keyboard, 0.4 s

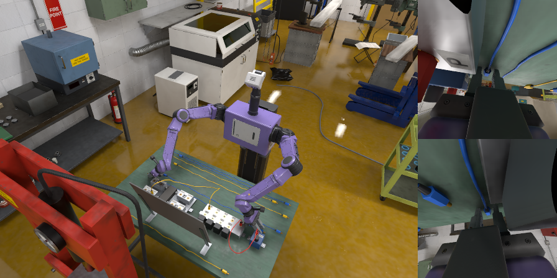R -365 1376 1255, -56 76 33, -50 0 -86, 26. L 325 1376 845, 55 77 -33, 51 0 86, 25. Base. Camera 2244, 1 64 77, 100 -2 0

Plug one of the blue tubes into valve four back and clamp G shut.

R> x26 L> x25
